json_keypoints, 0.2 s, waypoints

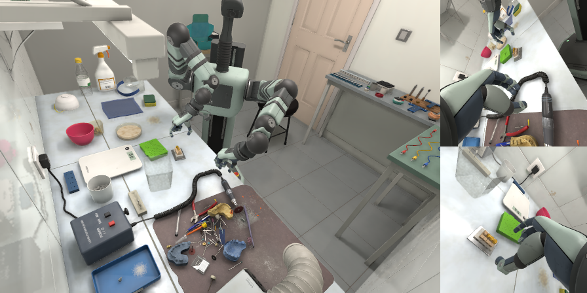R 382 -115 98, 1 -1 -100, 51 -86 1, 42, tips 13 2 101, 12 77 102, 5 36 62, -8 34 55. L 554 113 115, 0 -1 -100, 35 94 -1, 24, tips 12 -21 105, 20 -58 105, 5 -58 105, -8 -34 55. Base. Camera 1197 128 728, -78 -6 -62, -16 98 11
{"right": {"points": [381.7, -114.5, 217.8, 366.7, -88.6, 97.5, 398.1, -142.1, 98.1], "thumb": [12.5, 2.1, 101.1], "index": [12.2, 76.8, 102.1], "middle": [5.4, 36.5, 62.1], "ring": [-8.2, 33.8, 55.2]}, "left": {"points": [553.9, 113.9, 234.6, 561.4, 134.0, 114.4, 546.1, 92.5, 114.7], "thumb": [12.2, -21.0, 104.7], "index": [20.1, -57.6, 105.2], "middle": [5.4, -57.9, 105.5], "ring": [-8.4, -33.8, 55.1]}, "base": [0.0, 0.0, 0.000]}

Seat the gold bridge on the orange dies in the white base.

{"right": {"points": [371.7, -112.1, 236.3, 355.9, -85.3, 116.1, 388.5, -140.7, 116.6], "thumb": [11.5, 0.1, 101.1], "index": [12.2, 78.1, 102.1], "middle": [5.4, 36.6, 62.6], "ring": [-8.2, 33.8, 54.7]}, "left": {"points": [554.0, 113.6, 234.4, 561.4, 133.8, 114.3, 546.1, 92.4, 114.5], "thumb": [12.1, -21.1, 104.7], "index": [20.2, -58.4, 105.2], "middle": [5.4, -57.8, 105.4], "ring": [-8.4, -33.8, 54.9]}, "base": [0.1, 0.0, 0.000]}
